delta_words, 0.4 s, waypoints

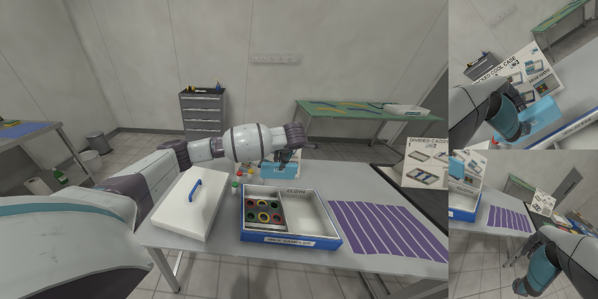R 568 467 -61, 0 100 1, 63 -1 78, 60, tips 22 18 153, 30 98 155, 6 98 155. L 284 482 590, 1 100 1, -10 1 -100, 24, tips 22 -34 153, 29 -78 154, 6 -79 154. Base. Head 39 34. Camera 698, 0 56 83, 100 0 0

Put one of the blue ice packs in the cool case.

R right 0 tipaway 0 close 1t500500500i500500500m500500500 L left 80 down 29 near 39 tipnear 1 tipleft 1 close 15t503470490i500520492m501511496 B500500500
